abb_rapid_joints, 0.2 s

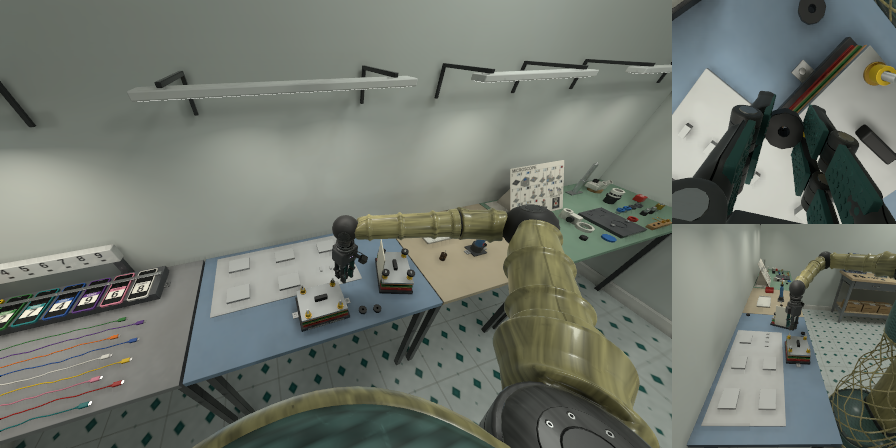R joints 80 56 83 117 78 79 -141, 637 -232 133, 1 -1 -100, -41 91 -1, 27. Torso joints 721. Base. Camera 131 -28 830, 73 -25 -64, -32 -95 0
MoveAbsJ [80.4,55.8,83.1,116.9,77.8,79.4,-141.3], vmax, fine, tool0;
g_MoveTo 26.8;
Set_torso [721.1];
Set_base [0.0,0.0,0.0];

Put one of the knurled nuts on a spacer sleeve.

MoveAbsJ [81.0,52.7,83.9,115.8,79.2,80.6,-150.6], vmax, fine, tool0;
g_MoveTo 17.2;
